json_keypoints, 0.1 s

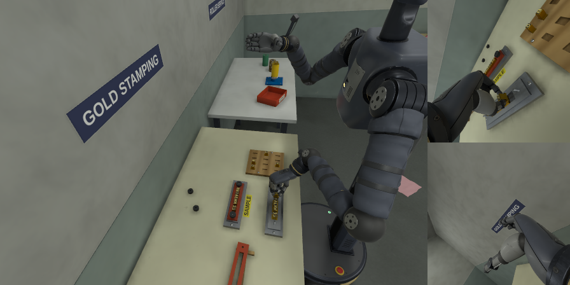R 433 -83 1457, 5 98 17, 98 -9 20, 96, tips 15 -12 123, 21 106 124, 4 106 125, -13 107 122, -28 104 102. L 332 196 909, 3 34 -94, -100 0 -3, 3, tips 16 -34 124, 16 -60 126, 7 -45 63, -10 -43 56, -22 -41 51. Base. Camera 396 820 1726, 23 -73 -65, -97 -23 -9
{"right": {"points": [427.1, -200.6, 1436.3, 376.5, -77.6, 1445.4, 489.6, -87.5, 1468.9], "thumb": [14.9, -12.0, 123.1], "index": [21.1, 105.6, 124.2], "middle": [3.9, 106.3, 125.3], "ring": [-12.6, 106.7, 121.6], "little": [-28.1, 104.4, 102.2]}, "left": {"points": [328.6, 154.6, 1021.4, 320.8, 195.7, 908.3, 343.8, 195.7, 909.1], "thumb": [15.6, -34.4, 124.1], "index": [16.1, -60.1, 125.5], "middle": [6.6, -44.6, 63.0], "ring": [-10.4, -43.2, 55.6], "little": [-21.9, -41.5, 50.9]}, "base": [0.0, 0.0, 0.000]}

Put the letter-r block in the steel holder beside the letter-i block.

{"right": {"points": [427.0, -201.0, 1436.3, 376.4, -78.0, 1445.4, 489.6, -87.9, 1468.9]}, "left": {"points": [328.1, 155.6, 1011.4, 322.1, 196.6, 898.3, 342.1, 196.7, 899.1], "thumb": [17.2, -44.6, 121.0], "index": [17.6, -49.6, 121.4], "middle": [6.6, -44.7, 63.0], "ring": [-10.6, -43.6, 55.3], "little": [-21.4, -41.4, 50.9]}, "base": [0.1, 0.0, 0.000]}
